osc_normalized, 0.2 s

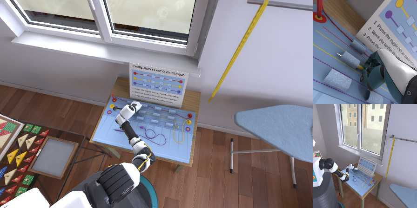R 443 -492 -4, -5 -4 -100, 62 -78 0, 0, tips 17 36 106, 19 51 107, 6 43 73, -10 40 65, -22 39 59. Base. Camera -95 -278 1118, 38 -29 -88, -62 -79 -1

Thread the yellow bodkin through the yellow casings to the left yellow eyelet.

[0.082, 0.063, 0.005, 0.007, -0.021, 0.000, 1.00, 0.000, 0.000, 0.000, -0.001, 0.008, 0.003, 0.000, 0.000, 0.000, 0.000, 0.000, 0.000, 0.004, 0.006, -0.009, 0.000, 0.000, 0.000]
